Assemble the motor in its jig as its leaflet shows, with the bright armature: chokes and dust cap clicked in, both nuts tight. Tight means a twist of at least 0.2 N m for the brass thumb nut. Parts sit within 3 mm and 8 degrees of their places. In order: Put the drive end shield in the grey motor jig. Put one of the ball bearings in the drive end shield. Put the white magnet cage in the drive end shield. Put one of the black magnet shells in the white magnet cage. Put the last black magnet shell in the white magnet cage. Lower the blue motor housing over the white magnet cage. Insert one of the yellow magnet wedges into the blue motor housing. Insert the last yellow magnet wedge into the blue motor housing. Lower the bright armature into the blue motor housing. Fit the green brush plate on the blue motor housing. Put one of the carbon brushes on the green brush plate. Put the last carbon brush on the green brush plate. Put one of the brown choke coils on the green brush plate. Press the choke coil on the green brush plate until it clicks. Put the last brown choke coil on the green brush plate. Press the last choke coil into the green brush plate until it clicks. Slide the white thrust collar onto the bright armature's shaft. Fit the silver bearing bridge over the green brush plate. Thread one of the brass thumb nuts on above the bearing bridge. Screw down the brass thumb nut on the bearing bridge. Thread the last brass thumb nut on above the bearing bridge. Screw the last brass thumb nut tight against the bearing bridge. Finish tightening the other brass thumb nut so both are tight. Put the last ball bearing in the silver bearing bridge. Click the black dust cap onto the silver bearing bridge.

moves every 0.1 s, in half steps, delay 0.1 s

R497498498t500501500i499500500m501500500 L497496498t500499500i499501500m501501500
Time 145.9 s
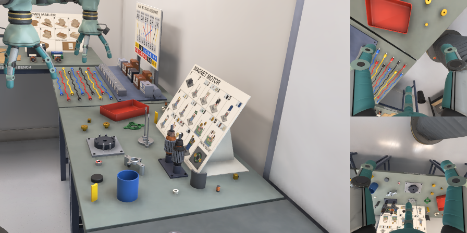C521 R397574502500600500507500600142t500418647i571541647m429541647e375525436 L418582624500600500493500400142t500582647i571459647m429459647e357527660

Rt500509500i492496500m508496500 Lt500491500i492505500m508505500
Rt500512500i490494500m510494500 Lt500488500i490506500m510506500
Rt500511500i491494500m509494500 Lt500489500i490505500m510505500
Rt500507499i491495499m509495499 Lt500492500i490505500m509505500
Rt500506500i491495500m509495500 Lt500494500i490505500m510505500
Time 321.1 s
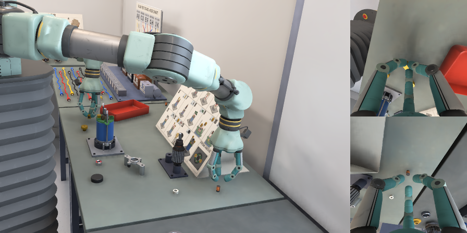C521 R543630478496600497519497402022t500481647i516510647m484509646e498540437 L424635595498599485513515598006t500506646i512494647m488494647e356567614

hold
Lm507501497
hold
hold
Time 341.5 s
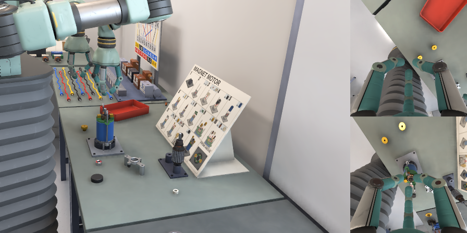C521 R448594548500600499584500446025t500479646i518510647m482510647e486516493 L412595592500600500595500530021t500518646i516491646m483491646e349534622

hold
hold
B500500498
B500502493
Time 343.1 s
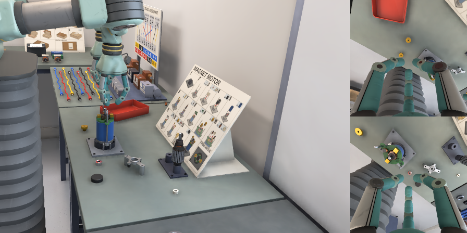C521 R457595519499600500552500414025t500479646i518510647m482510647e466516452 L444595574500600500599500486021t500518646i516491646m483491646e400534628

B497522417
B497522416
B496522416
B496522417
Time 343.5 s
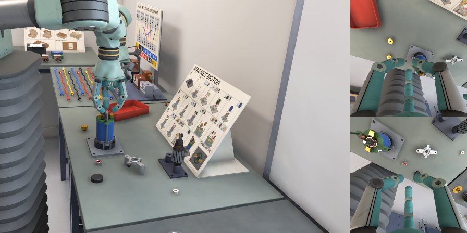C521 R456595504499600500532500405025t500479646i518510647m482510647e454516438 L456595560500600500593500464021t500518646i516491646m483491646e421534624

B497522419
B497521422
B497520425
B497519430
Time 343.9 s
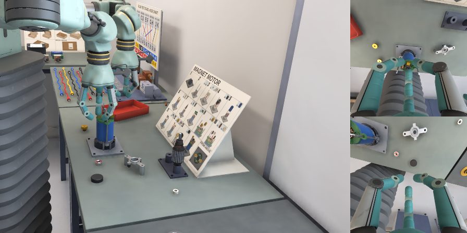C521 R452594488500600500509500400025t500479646i518510647m482510647e433516425 L465595543500600500582500443021t500518646i516491646m483491646e446534613

B497517435
B497515441
B498514448
B498512455
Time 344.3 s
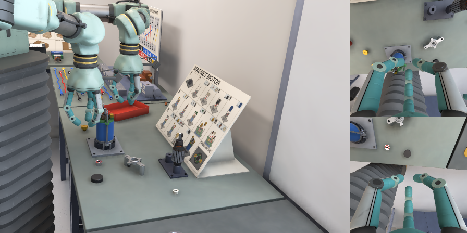C521 R446595477500600500490500401025t500479646i518510647m482510647e415516417 L469595528500600500570500429021t500518646i516491646m483491646e464534599

B498510462
B498508470
B499506478
B499503487
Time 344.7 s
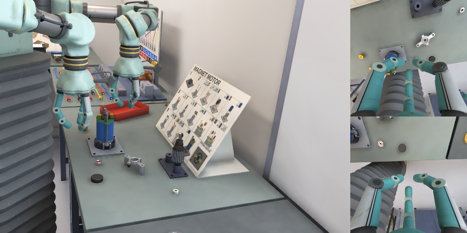C521 R441595471500600500479500402025t500479646i518510647m482510647e404516415 L470595519500600500562500422021t500518646i516491646m483491646e474534590

hold
hold
hold
hold
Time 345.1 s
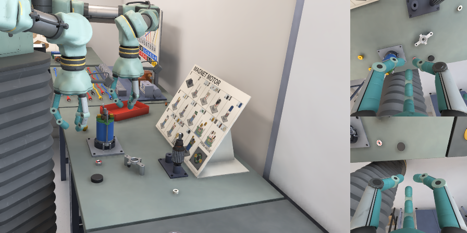C521 R441595470500600500478500402025t500479646i518510647m482510647e401516415 L470595518500600500561500421021t500518646i516491646m483491646e476534588

L498498503500498500500
L501498516500490500500
L505496535500478500500
L511496569501456498500
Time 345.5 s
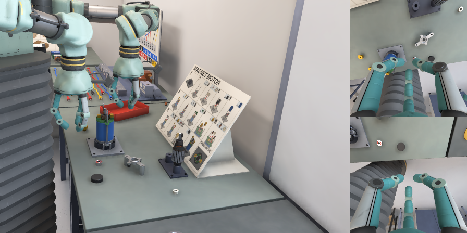C521 R441595470500600500478500402025t500479646i518510647m482510647e401516415 L470595519500600500563500423021t500518646i516491646m483491646e475534589

L518496600501436498500
L522498625500420497500
L527498639500412497500
L527498646500408497500
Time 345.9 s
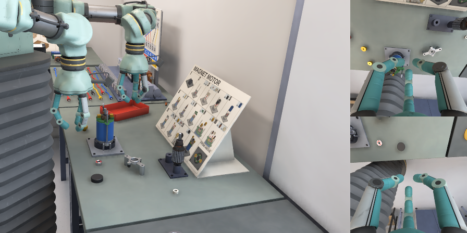C521 R441595470500600500478500402025t500479646i518510647m482510647e401516415 L473595535501600500586499449021t500518646i516491646m483491646e471535603

L527496646501408498500
L525496645500406500500
L526498643500406500500
L528496644500406497500
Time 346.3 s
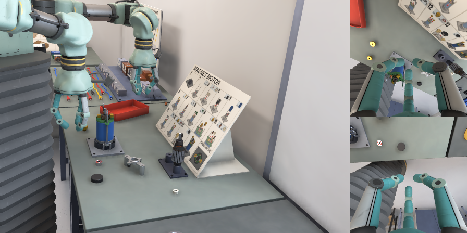C521 R441594470500600500478500402025t500479646i518510647m482510647e401516415 L479595559501600500600499499021t500518646i516491646m483491646e458536624

L529498647500408497500
L529496647500408497500
L526498648500408497500
L527496646500406497500
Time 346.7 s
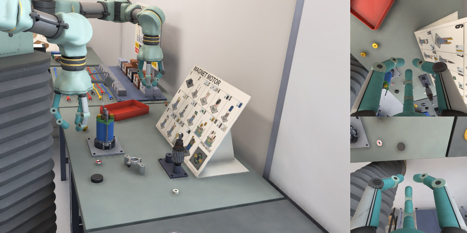C521 R441595470500600500478500402025t500479646i518510647m482510647e401516415 L484595583502600500587498550021t500518646i516491646m483491646e443535639

L527496646500406497500
L528496644500406497500
L527496646500408497500
L527498646498408496500e459500523
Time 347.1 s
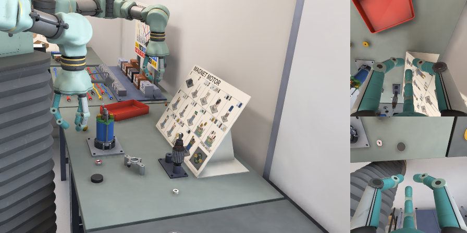C521 R441595470500600500478500402025t500479646i518510647m482510647e401516415 L489595607503600500549498587021t500518646i516491646m483491646e431533647

L527502646497408498500e470504518
L526516643497410498500e481508509
L525534638497412498500
L524558627500418497500
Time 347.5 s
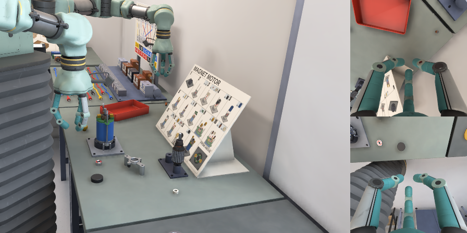C521 R441594470500600500478500402025t500479646i518510647m482510647e401516414 L495597633503600500494500600021t500518646i516491646m483491646e424533651

L520578617500424497500
L519592609500430497500
L518600603500434497500
L516606592500442497500
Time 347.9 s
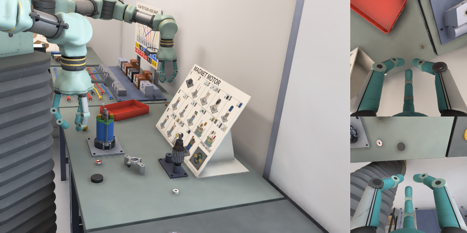C521 R441595470500600500478500402025t500479646i518510647m482510647e401516414 L499610649504600500458501591021t500518646i516491646m484491646e426534650

L514608578500450497500
L508590555500466497500
L504568532502480497500
L500538514
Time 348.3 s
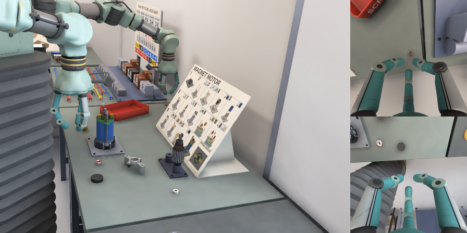C521 R441595470500600500478500402025t500479646i518510647m482510647e401516414 L501627661504600500436503577021t500518646i516491646m484491646e435538645

hold
hold
hold
hold
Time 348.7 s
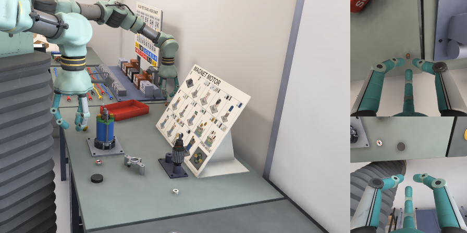C521 R441595470500600500478500402025t500479646i518510647m482510647e401516414 L501630663505600501434502575021t500518646i516491646m484491646e438539643

hold
hold
L498496496
L496494492
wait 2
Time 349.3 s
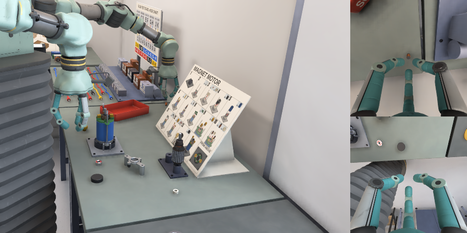C521 R441595470500600500478500402025t500479646i518510647m482510647e401516414 L501630662505600501434502575021t500518646i516491646m484491646e438539643

hold
L497496498
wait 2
L497506500498500499500
L497518500
L498532503
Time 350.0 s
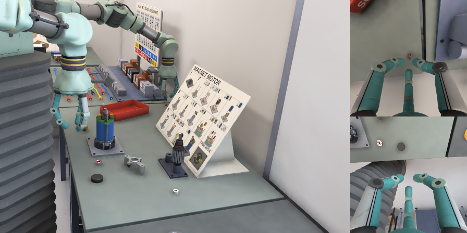C521 R441595470500600500478500402025t500479646i518510647m482510647e401516414 L501631662505600501434503575021t500518646i516491646m484491646e437539643

L497538500
L498536499
L497528498
L497516498
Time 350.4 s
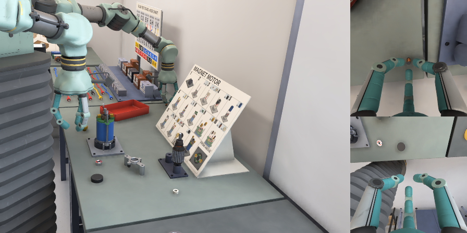C521 R441595470500600500478500402025t500479646i518510647m482510647e401516414 L501638662505600501434503575021t500518646i516491646m484491646e441542640

hold
hold
Lt500497500i497502500m503502500
Lt500496500i496502500m504502500
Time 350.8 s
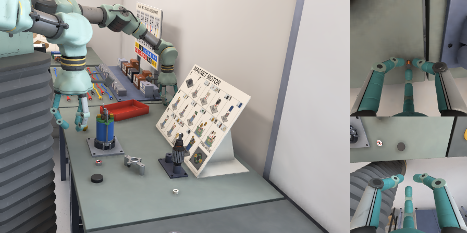C521 R441595470500600500478500402025t500479646i518510647m482510647e401516414 L501639662505600501434503575020t500518646i516491647m484491646e442543640

Li496502500m504502500
Lt500496500i496502500m504502500
Lt500496500i496503500m504502500
Lt500496500i496503500m504502500
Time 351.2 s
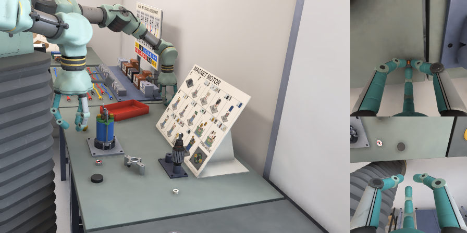C521 R441595470500600500478500402025t500479646i518510647m482510647e401516414 L501639662505600501434503575010t500513646i511493647m489494647e442543640

Lt500501500i500501500m505502500
Li500500499m505502500
Lt500498499i497502498m502501499
Lt500495499i493504497m504503497
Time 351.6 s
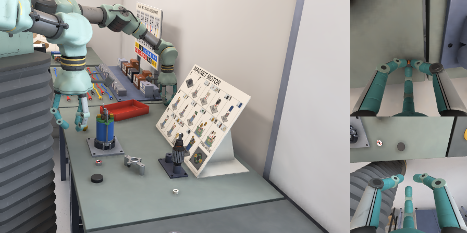C521 R441595470500600500478500402025t500479646i518510647m482510647e401516414 L501639662505600501434503575008t500514646i511494647m492495647e442543640

Lm503502497
L497492498i494503498
L497486498
L497480498m504502498
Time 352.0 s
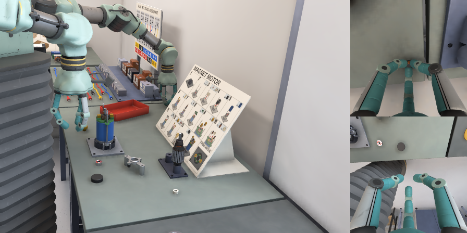C521 R441595470500600500478500402025t500479646i518510647m482510647e401516414 L501639662505600501434503575006t500512647i510494647m492495646e442543640

L496476499
L496476499
L497478498
L497484498
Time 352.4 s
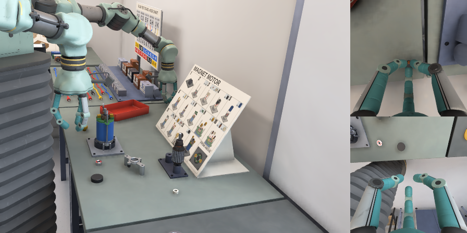C521 R441595470500600500478500402025t500479646i518510647m482510647e401516414 L501636662506600501434503575006t500512647i510494647m492495646e440542641

hold
hold
hold
L492480484502512501500
L486462468502526501500
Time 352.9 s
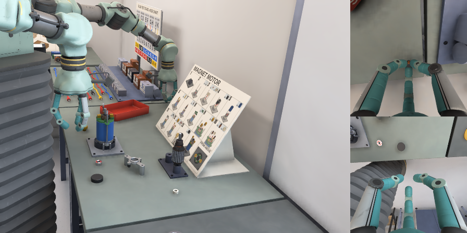C521 R441595470500600500478500402025t500479646i518510647m482510647e401516414 L501635662505600501434503575006t500512647i510494647m492495646e440541641

L476432444505548503500t500496498i495504497m504501498
L468410424508566503500
L464394411509578501500e433476536
L464386409510584502500e440482529
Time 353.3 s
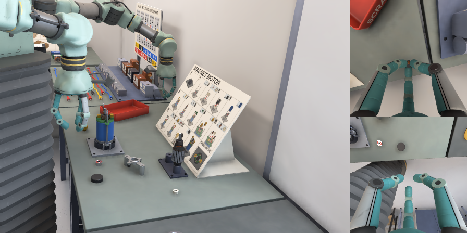C521 R441595470500600500478500402025t500479646i518510647m482510647e401516414 L499627655504600502452501588006t500512647i510494647m492495646e432537646

L464386409509586504500i494505497e455488522
L463388406511588505500t499495498i493505496m505502498e469488513
L461398399510592507500e485490504
L457410391510598510500
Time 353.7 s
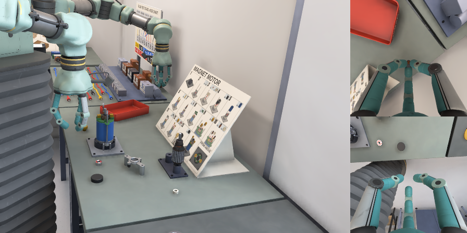C521 R441594470500600500478500402025t500479646i518510647m482510647e401516414 L493609640504600505498495600006t500512647i510494647m492495646e423534651

L454436382509604511500
L450460377511610512500
L449480374510612514500
L450492372511614515500
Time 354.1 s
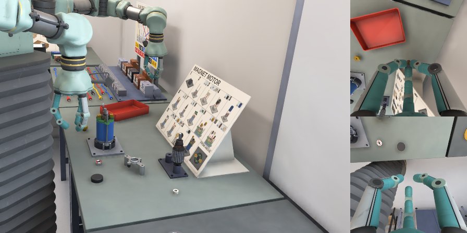C521 R441595470500600500478500402025t500479646i518510647m482510647e401516414 L486597622503600509553490584006t500512647i510494647m492495647e423532651

L450496372510614517500
L450498372510614517500
L448498373509614519500
L449498371508614520500
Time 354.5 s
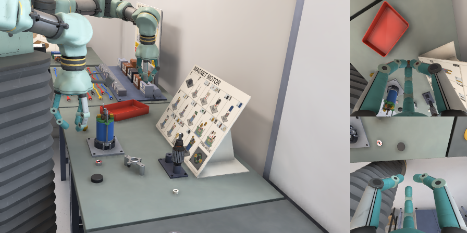C521 R441595470500600500478500402025t500479646i518510647m482510647e401516415 L477597599502599515596494527006t500512647i510494647m492495647e435534645

L456496371507614522500
L463496371508614523500e608522412
L470496369508614523500
L471496367508614523500
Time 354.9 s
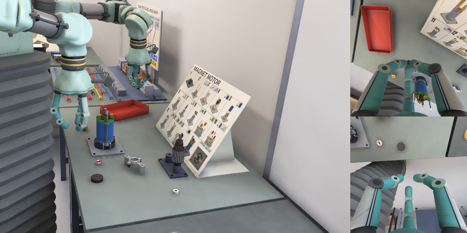C521 R441595470500600500478500402025t500479646i518510647m482510647e401516415 L470597578501598518593506464006t500511647i510494647m492495647e451538632

L468496365507612525500
L461496365508612527500
L449496367508612527500
L439498371507612529500
